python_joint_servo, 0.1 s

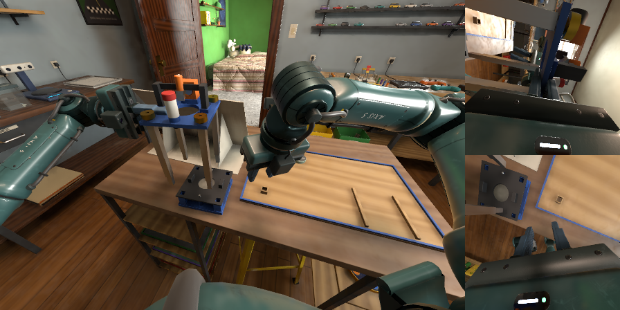R joints 98 47 -75 134 -89 99 -98, 359 -146 170, 31 3 -95, 7 -100 -1, 37. L joints 66 31 -45 79 -34 79 -156, 475 50 285, -35 -94 0, -2 1 100, 8. Torso joints 274. Base. Head -13 38. Camera 114 -20 434, 77 -18 -62, -23 -97 0
right.servo_j([1.708, 0.828, -1.307, 2.337, -1.561, 1.722, -1.714])
right.gripper.move(0.037)
left.servo_j([1.148, 0.548, -0.787, 1.371, -0.592, 1.381, -2.729])
left.gripper.move(0.008)
torso.move(0.274)
base.move(0.000, 0.000, 0.000)
head.move(-0.232, 0.662)

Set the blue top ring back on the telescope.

right.servo_j([1.708, 0.823, -1.309, 2.335, -1.560, 1.725, -1.710])
left.servo_j([1.129, 0.483, -0.808, 1.340, -0.595, 1.422, -2.770])
left.gripper.move(0.000)
